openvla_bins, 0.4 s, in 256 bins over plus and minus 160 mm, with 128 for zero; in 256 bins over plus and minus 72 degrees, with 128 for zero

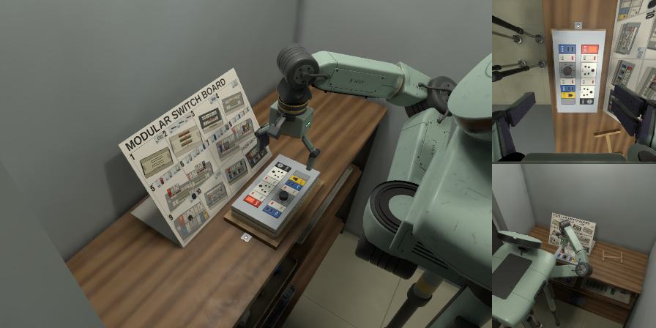R 97 -16 874, -2 73 69, -82 -40 40, 120. Base. Camera 1566, 1 -73 -69

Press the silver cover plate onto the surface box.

130 123 122 128 128 128 254 128 128 128
